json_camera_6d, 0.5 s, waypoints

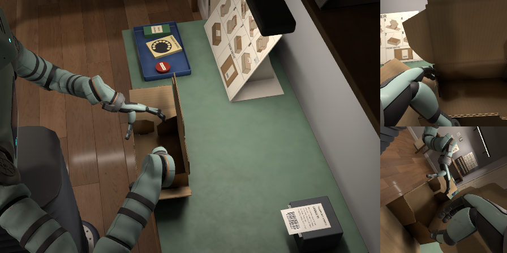R -70 116 1457, 20 50 84, -17 -83 53, 25, tips 12 18 104, 17 56 105, 3 56 105. L -135 15 1642, 34 92 21, -88 39 -28, 81, tips 13 24 94, 20 -104 94, 2 -106 95. Base. Camera 2095, -1 -66 -75
{"right": {"position": [-0.070, 0.116, 1.457], "rotation": [-0.964, 0.253, 0.083, -0.171, -0.829, 0.532], "gripper": 0.025, "thumb": [0.012, 0.018, 0.104], "index": [0.017, 0.056, 0.105], "middle": [0.003, 0.056, 0.105]}, "left": {"position": [-0.135, 0.015, 1.642], "rotation": [0.337, 0.085, -0.938, -0.877, 0.390, -0.280], "gripper": 0.081, "thumb": [0.013, 0.024, 0.094], "index": [0.020, -0.104, 0.094], "middle": [0.002, -0.106, 0.095]}, "base": [0.000, 0.000, 0.000]}

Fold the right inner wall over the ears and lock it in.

{"right": {"position": [-0.062, 0.175, 1.400], "rotation": [-0.990, 0.140, 0.025, -0.129, -0.955, 0.268], "gripper": 0.044, "thumb": [0.012, 0.010, 0.104], "index": [0.018, 0.066, 0.105], "middle": [0.003, 0.066, 0.105]}, "left": {"position": [-0.134, 0.017, 1.644], "rotation": [0.338, 0.087, -0.937, -0.878, 0.387, -0.281], "gripper": 0.081, "thumb": [0.013, 0.022, 0.096], "index": [0.018, -0.103, 0.095], "middle": [0.003, -0.103, 0.096]}, "base": [0.000, 0.000, 0.000]}
